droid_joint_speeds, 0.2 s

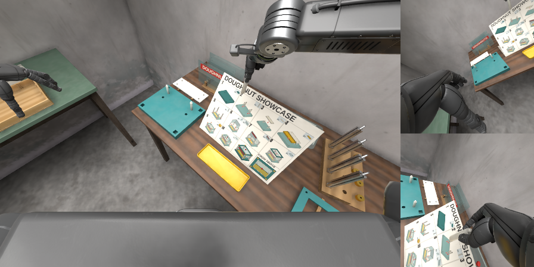R joints 120 43 -114 116 71 -71 83, 524 -148 359, 0 -1 -100, 99 -12 0, 3, tips 12 27 105, 13 49 106, 6 37 54, -8 35 49, -18 34 44. L joints 135 102 -110 118 98 -79 -6, 393 411 391, 0 0 -100, -91 42 0, 81, tips 13 10 103, 18 -89 104, 3 -90 105, -11 -90 102, -24 -88 86. Torso joints 794. Base. Head 0 58. Camera 121 1 670, 52 0 -85, 0 -100 0

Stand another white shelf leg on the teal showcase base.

[0.03, -0.87, -0.15, -0.57, 0.21, 0.13, 0.34, 1.00, 0.000, 0.000, 0.000, 0.000, 0.000, 0.000, 0.000, 0.000, 0.000, 0.000, 0.000, 0.000, 0.000, 0.000, 0.000, 0.01, 0.00, 0.01, 0.00, 0.01, -0.01, 0.00, 0.00, 0.000, 0.000, 0.000, 0.000, 0.000, 0.000, 0.000, 0.000, 0.000, 0.000, 0.000, 0.000, 0.000, 0.000, 0.000, -0.004, 0.000, 0.000, 0.00, 0.00, 0.00]
